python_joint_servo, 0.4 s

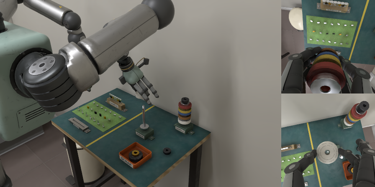R joints 110 11 -116 106 -72 -8 -77, 550 -55 946, 37 -11 -92, -18 -98 5, 50, tips 0 -37 144, 23 77 145, 0 32 146, -23 79 145. L joints 118 41 -126 124 -65 9 -101, 435 208 939, -1 0 -100, 0 -100 0, 51, tips 0 33 145, 23 -26 146, 0 -36 147, -23 -27 146. Torso joints 732. Base. Camera -189 -775 1530, 62 61 -50, 68 -73 -5
right.servo_j([1.918, 0.193, -2.024, 1.851, -1.248, -0.148, -1.344])
right.gripper.move(0.050)
right.move_thumb(0.000, -0.037, 0.144)
right.move_index(0.023, 0.077, 0.145)
right.move_middle(0.000, 0.032, 0.146)
right.move_ring(-0.023, 0.079, 0.145)
left.servo_j([2.068, 0.711, -2.198, 2.171, -1.135, 0.155, -1.770])
left.gripper.move(0.051)
left.move_thumb(0.000, 0.033, 0.145)
left.move_index(0.023, -0.026, 0.146)
left.move_middle(0.000, -0.036, 0.147)
left.move_ring(-0.023, -0.027, 0.146)
torso.move(0.732)
base.move(0.000, 0.000, 0.000)

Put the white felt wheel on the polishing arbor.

right.servo_j([1.981, 0.244, -2.093, 2.016, -1.230, -0.153, -1.165])
right.gripper.move(0.035)
right.move_thumb(0.000, -0.005, 0.134)
right.move_middle(0.000, -0.012, 0.126)
right.move_ring(-0.023, 0.078, 0.145)
left.servo_j([2.070, 0.711, -2.197, 2.170, -1.136, 0.158, -1.771])
left.gripper.move(0.037)
left.move_thumb(0.000, 0.003, 0.134)
left.move_index(0.023, -0.013, 0.142)
left.move_middle(0.000, -0.015, 0.142)
left.move_ring(-0.023, -0.012, 0.142)
torso.move(0.731)
